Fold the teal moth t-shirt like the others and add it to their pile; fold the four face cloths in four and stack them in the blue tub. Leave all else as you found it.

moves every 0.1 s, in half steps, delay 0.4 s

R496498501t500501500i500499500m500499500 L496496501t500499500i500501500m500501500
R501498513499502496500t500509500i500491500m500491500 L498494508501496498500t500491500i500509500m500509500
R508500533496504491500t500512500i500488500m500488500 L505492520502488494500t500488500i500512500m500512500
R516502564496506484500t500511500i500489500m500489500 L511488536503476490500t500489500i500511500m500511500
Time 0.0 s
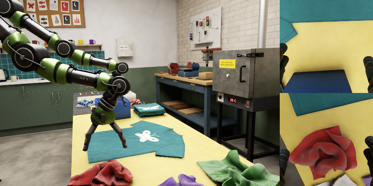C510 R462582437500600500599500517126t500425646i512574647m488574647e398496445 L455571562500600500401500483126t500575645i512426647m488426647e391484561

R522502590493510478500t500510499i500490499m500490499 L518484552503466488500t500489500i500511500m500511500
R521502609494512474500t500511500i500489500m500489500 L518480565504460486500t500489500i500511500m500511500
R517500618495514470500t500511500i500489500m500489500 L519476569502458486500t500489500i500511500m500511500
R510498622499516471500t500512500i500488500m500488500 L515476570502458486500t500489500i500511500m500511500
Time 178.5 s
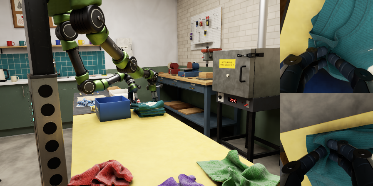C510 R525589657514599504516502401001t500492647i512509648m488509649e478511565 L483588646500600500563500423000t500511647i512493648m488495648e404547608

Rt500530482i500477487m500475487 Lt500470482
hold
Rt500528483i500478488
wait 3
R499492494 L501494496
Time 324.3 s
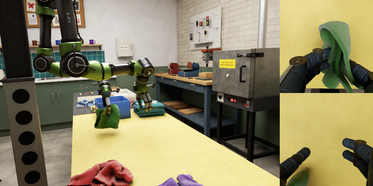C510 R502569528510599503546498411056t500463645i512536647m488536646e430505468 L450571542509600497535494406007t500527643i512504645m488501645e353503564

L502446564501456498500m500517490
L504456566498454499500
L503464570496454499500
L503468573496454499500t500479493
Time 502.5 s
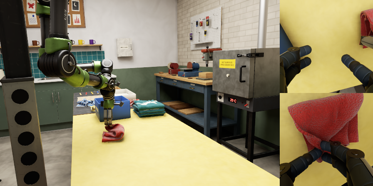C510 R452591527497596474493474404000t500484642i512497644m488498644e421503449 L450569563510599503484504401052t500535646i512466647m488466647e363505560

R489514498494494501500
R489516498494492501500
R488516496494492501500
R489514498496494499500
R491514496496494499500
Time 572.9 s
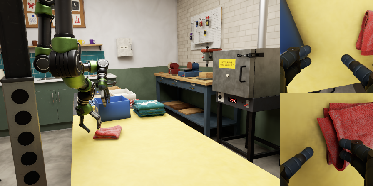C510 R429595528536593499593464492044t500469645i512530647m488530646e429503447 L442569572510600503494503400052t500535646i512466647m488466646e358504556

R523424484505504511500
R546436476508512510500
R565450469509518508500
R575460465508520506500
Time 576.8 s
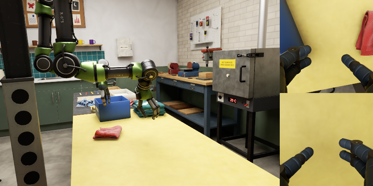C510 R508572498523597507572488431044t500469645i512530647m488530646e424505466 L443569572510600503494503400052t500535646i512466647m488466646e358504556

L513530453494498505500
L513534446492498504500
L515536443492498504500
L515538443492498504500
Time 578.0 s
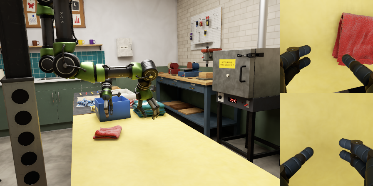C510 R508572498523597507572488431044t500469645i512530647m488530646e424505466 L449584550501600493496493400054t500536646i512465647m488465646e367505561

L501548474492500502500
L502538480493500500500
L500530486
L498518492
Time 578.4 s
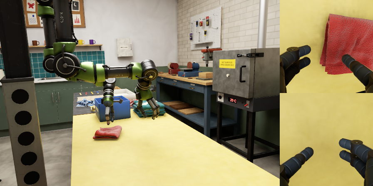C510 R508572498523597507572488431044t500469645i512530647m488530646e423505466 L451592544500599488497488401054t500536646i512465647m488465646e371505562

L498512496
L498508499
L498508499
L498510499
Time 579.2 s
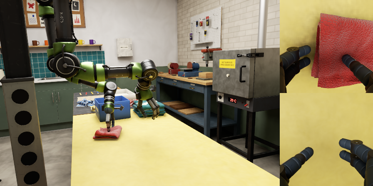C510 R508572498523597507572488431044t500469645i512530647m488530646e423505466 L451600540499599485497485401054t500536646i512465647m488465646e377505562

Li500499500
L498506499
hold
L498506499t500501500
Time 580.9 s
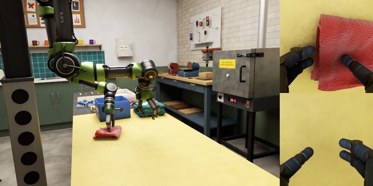C510 R508572498523597507572488431044t500469645i512530647m488530646e424505466 L451602540499599484497484401046t500535646i512471646m488471646e378505562

Li500504500m500504500
Li500504500m500504500
Li500504500m500504500
Li500504500m500504500
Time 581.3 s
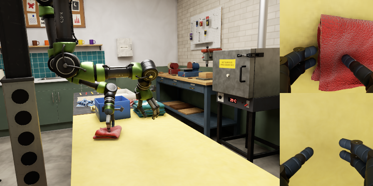C510 R508572498523597507572488431044t500469645i512530647m488530646e424505466 L451602540499599484497484401042t500535645i512476646m488476646e378505562

Li500504500m500504500
Li500504500m500504500
Li500505500m500504500
Li500505500m500504500
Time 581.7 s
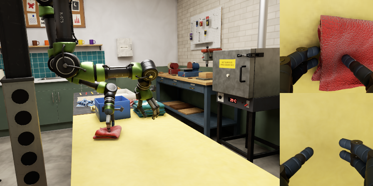C510 R508572498523597507572488431044t500469645i512530647m488530646e424505466 L451602540499599484497484401039t500535645i512480646m488479646e378505562

Li500505500m500504500
Li500505500m500505500
Li500505500m500505500
Li500506500m500505500
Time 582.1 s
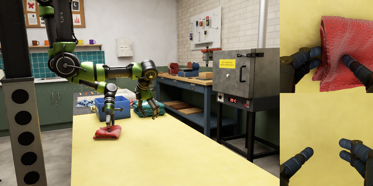C510 R508572498523597507572488431044t500469645i512530647m488530646e424505466 L451602540499599484497484401034t500535645i512485647m488484646e378505562

Li500506500m500505500
Li500507499m500506499
Li500507499m500506499
Li500507499m500506500
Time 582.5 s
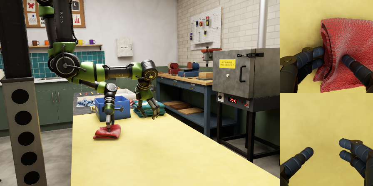C510 R508572498523597507572488431044t500469645i512530647m488530646e424505466 L451602540499599484497484401031t500536645i512488647m488487647e378505562

Li500507499
Lm500505500
Li500502499m500502499
Lt500488498i500509495m500508496
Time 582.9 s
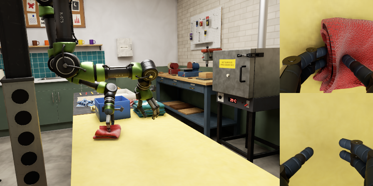C510 R508571498523597507572488431044t500469645i512530647m488530646e423505466 L451602540499599484497484401025t500536645i512494647m488493647e378505562

Lt500478495i500516492m500515492
Lt500471491i500520488m500519489
Lt500474492i500517490m500516491
Lt500476492i500516491m500514492
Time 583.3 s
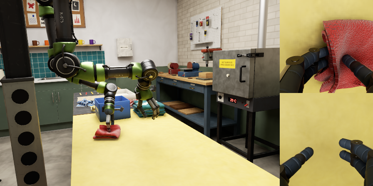C510 R508572498523597507572488431044t500469645i512530647m488530646e424505466 L451602540499599484497484401023t500536645i512497647m488496647e378505562

hold
Lm500513493
hold
Lm500513493
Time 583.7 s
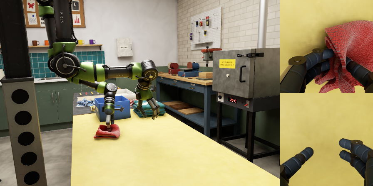C510 R508572498523597507572488431044t500469645i512530647m488530646e424505466 L451602540500599484497484401007t500529643i512505643m488504643e378505562

Li500514492
hold
Lm500513492
L497502501
L497498501
L497494501
L497492501
L497486501503498499500t500477492
L497478498503496499500
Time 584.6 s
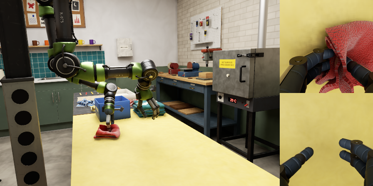C510 R508572498523597507572488431044t500469645i512530647m488530646e424505466 L451602540500599484497484401007t500529643i512505643m488504643e378505562

L495466497506494499500
L496458495508494498500t500477492m500514492
L498452496509492497500
L498450496509492497500
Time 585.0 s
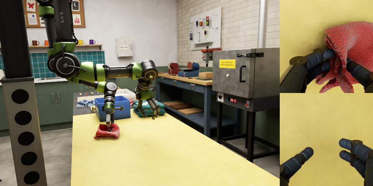C510 R508572498523597507572488431044t500469645i512530647m488530646e424505466 L451600540500599485497485401006t500528643i512505643m488504643e377505562

L497448501507488497500
L496448502507486497500
L495450507504482498500
L495450507504482498500
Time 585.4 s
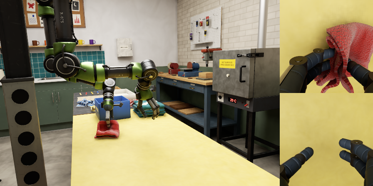C510 R508571498523597507572488431044t500469645i512530647m488530646e423505466 L451594539501599489501489401006t500528643i512505643m488505643e371505562

L496450509504480498500
L496450509506480499500
L496456509506482499500
L497460508504484498500
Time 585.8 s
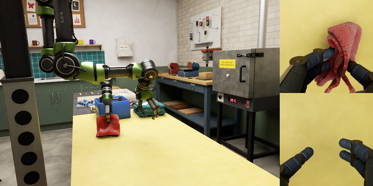C510 R508572498523597507572488431044t500469645i512530647m488530646e423505466 L451585540503600493508493401006t500527643i512505643m488504644e365505562

L497468508504486498500
L497476505
L496486502501494498500
hold
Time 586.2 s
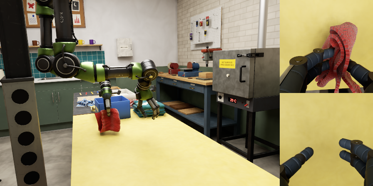C510 R508572498523597507572488431044t500469645i512530647m488530646e424505466 L450577541504600496519495402006t500527643i512505643m488504644e360504562

hold
hold
hold
hold
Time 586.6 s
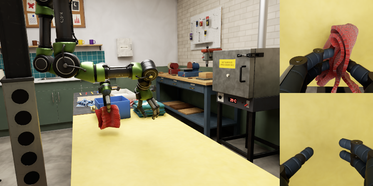C510 R508571498523597507572488431044t500469645i512530647m488530646e424505466 L450573543506600498526497403005t500527643i512505644m488504644e357504563

hold
hold
hold
L497484508500492500500
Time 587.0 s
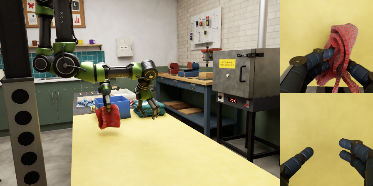C510 R508572498523597507572488431044t500469645i512530647m488530646e424505466 L450573543506600498526497403005t500527643i512505644m488504644e357504563

L497470518501484498500
L497450529502474494500
L495438535503466492500
L494428540501462491500
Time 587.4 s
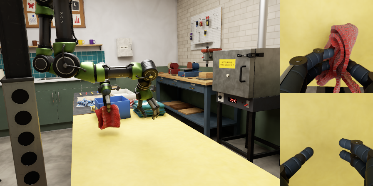C510 R508572498523597507572488431044t500469645i512530647m488530646e424505466 L450573543506600498526497403005t500527643i512505644m488504644e357504563

L494426544503460492500
L495430550502462494500
L499438555502464494500
L500448556501462496500
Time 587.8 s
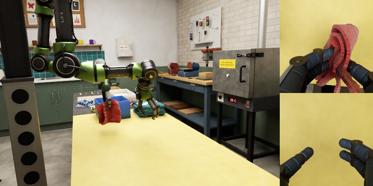C510 R508572498523597507572488431044t500469645i512530647m488530646e424505466 L450566547508600500537497407005t500527643i512505644m488504644e353503562

L501458554498460496500
L501466554496458499500
L501470559496456499500
L503470563496456499500
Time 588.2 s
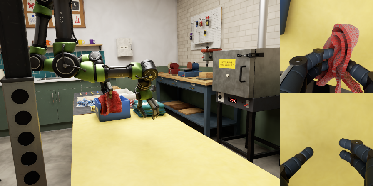C510 R508571498523597507572488431044t500469645i512530647m488530646e424505466 L450553556512599503559495419005t500527643i512505644m488504644e346501559

L503470566496456499500
L505470567496456499500
L505472567494456501500
L505470567496456499500m500515491
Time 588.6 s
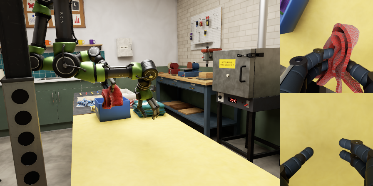C510 R508571498523597507572488431044t500469645i512530647m488530646e424505466 L450547566512599504577493436005t500526643i512505644m488504644e346501556

L503472566496456499500
L502474564496456499500
L503476566496456499500
L502478567497458501500
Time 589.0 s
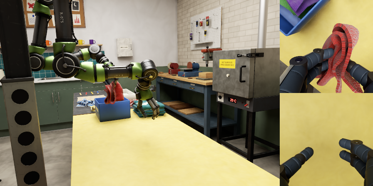C510 R508571498523597507572488431044t500469645i512530647m488530646e424505466 L451543576511599503589491455005t500526643i512505644m488504644e349502554

L502480567496460502500t500478493
L502486574496464502500
L503490580496466502500
L502496584498468503500t500478492m500516491
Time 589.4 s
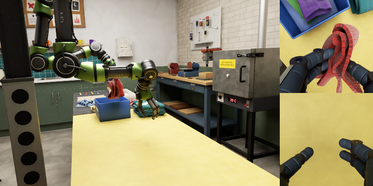C510 R508572498523597507572488431044t500469645i512530647m488530646e424505466 L452538587510599503597490480005t500526643i512505644m488504644e353503553

L501500586498468503500
L501502586498468503500
L501504586498468503500
L501510583498468503500
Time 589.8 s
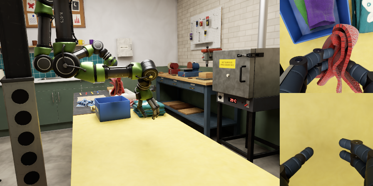C510 R508572498523597507572488431044t500469645i512530647m488530646e424505466 L453536602508600502600491504005t500526644i512505644m488503644e362504555

L503520577498468503500
L503542558498476506500
L507560539
L506568519500496507500
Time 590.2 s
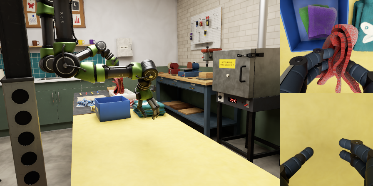C510 R508571498523597507572488431044t500469645i512530647m488530646e423505466 L454536616506600501597494522004t500526644i512505644m488504645e370505559

L506566509
L503554502499500504500
L502540501
L500522500
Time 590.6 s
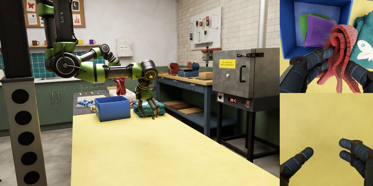C510 R508571498523597507572488431044t500469645i512530647m488530646e423505466 L455544626503600500594497535004t500526644i512505644m488504645e374505563

hold
hold
hold
hold
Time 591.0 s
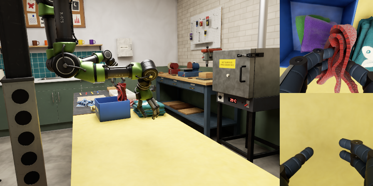C510 R508571498523597507572488431044t500469645i512530647m488530646e423505466 L455553627500600500594500534005t500526644i512505644m488503645e375505564

hold
hold
L499498497
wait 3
L497504501
L497512501
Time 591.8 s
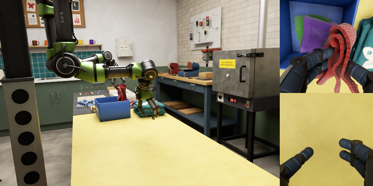C510 R508571498523597507572488431044t500469645i512530647m488530646e423505466 L456554627500600500594500534005t500526644i512505644m488503645e375505564

L499524502
L499532502
L499534502
L499536502
L496536502
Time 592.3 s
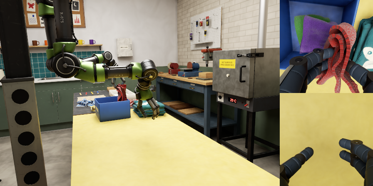C510 R508571498523597507572488431044t500469645i512530647m488530646e423505466 L456555627500600500594500534005t500526644i512505644m488503645e375505564

L493536500
L487536498502498497500
L483534496502498494500
L480534494503500492500
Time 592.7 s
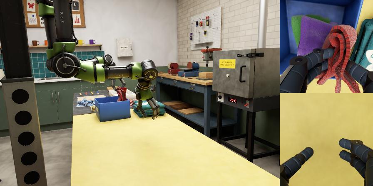C510 R508571498523597507572488431044t500469645i512530647m488530646e423505466 L456560627500600500594500534005t500526644i512505644m488503645e375505564

L480532494503500492500
L478530492503500492500
L476530493502500494500
L474530492502500494500
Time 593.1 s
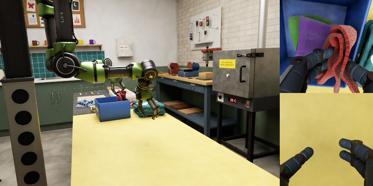C510 R508572498523597507572488431044t500469645i512530647m488530646e423505466 L454567627502600501594498535004t500526644i512505644m488503645e373505562

L473528493503500492500
L472526491503498492500
L471526490503498492500
L471526490502500494500
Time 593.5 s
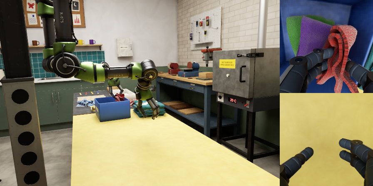C510 R508571498523597507572488431044t500469645i512530647m488530646e423505466 L451573626506600502594494534004t500526644i512505644m488504645e370505559

L470526491502500494500
L470522491502500494500
L468520490
L468518490501500496500
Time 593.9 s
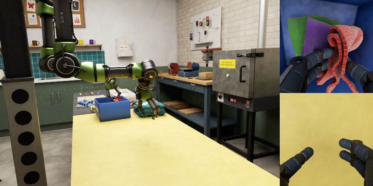C510 R508571498523597507572488431044t500469645i512530647m488530646e423505466 L446578625510599503593490535004t500526644i512505644m488504645e366505555

L472516491
L478512492502500497500
L485508494
L489504498
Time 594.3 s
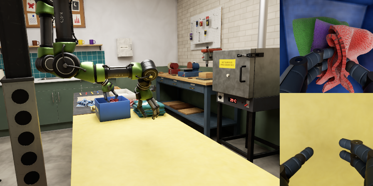C510 R508571498523597507572488431044t500469645i512530647m488530646e423505466 L441582623513599504593487534004t500526644i512505644m488504645e364504551

hold
hold
hold
hold
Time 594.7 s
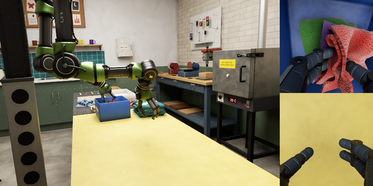C510 R508571498523597507572488431044t500469645i512530647m488530646e424505466 L438584623514599505593485534004t500526644i512505644m488504645e363504550

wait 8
L497500498499500502500i500513492m500515491
L494498498498500503500t500485496i500501498m500502497
L494498498497500505500t500498500i500481502m500482501
L494498498498498506500t500506502i500468503m500469502
L496498499498498506500t500509502i500471501m500472501
L494496498498500506500t500510502i500475500m500476500
